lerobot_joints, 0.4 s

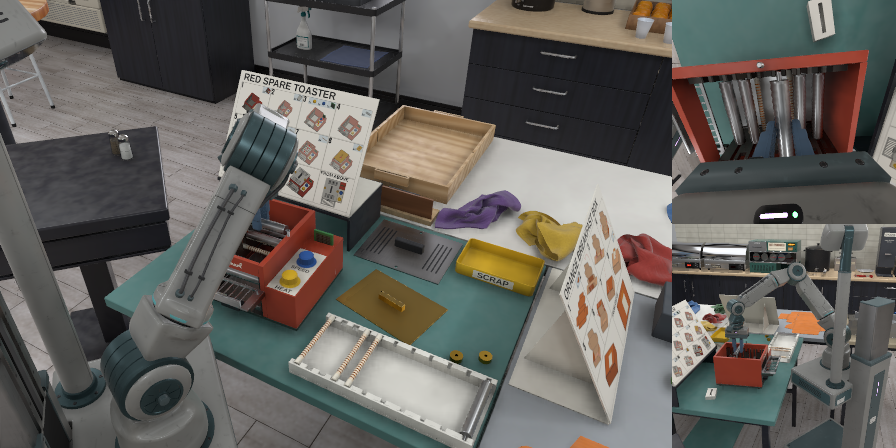R joints -16 37 57 99 -34 64 -49, 340 422 170, 0 0 -100, 72 69 0, 23. Torso joints 440. Base. Camera 136 -634 913, 28 77 -58, 94 -35 0
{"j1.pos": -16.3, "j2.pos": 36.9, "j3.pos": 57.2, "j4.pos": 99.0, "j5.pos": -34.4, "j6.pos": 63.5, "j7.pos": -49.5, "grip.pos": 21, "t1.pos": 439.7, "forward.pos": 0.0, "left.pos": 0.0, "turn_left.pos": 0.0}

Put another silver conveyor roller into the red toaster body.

{"j1.pos": -16.6, "j2.pos": 37.5, "j3.pos": 56.4, "j4.pos": 99.7, "j5.pos": -35.1, "j6.pos": 62.3, "j7.pos": -49.0, "grip.pos": 13, "t1.pos": 439.7, "forward.pos": 0.0, "left.pos": 0.0, "turn_left.pos": 0.0}
